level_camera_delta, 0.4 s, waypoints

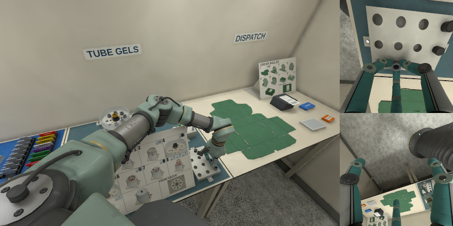R 539 204 -96, 0 100 0, -84 0 54, 142, tips 0 -82 147, 71 41 147, -71 41 147. L 212 652 395, 0 100 0, -82 0 57, 17, tips 0 16 147, 15 -8 147, -15 -8 147. Base. Head 33 40. Camera 1549, 0 65 76, 100 0 0

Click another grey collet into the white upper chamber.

R500500500 L500494501500500500484t500492496i488507493m512507493
